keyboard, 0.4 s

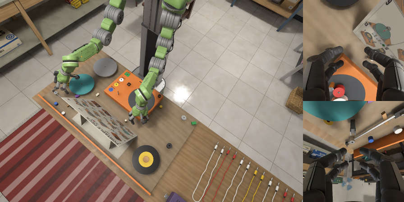R -520 976 554, -55 82 -14, 24 0 -97, 27, tips 18 -22 146, 18 21 146, -18 22 146, -18 -20 146. L 9 993 331, -8 97 -24, -99 -11 -10, 46, tips 18 31 146, 18 -31 147, -18 -31 146, -18 31 146. Base. Camera 1114, 9 90 43, 100 -10 0

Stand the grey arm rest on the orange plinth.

R> f20 x13 thumb 0 -3 2 index 0 7 3 middle 0 6 3 ring 0 -7 3
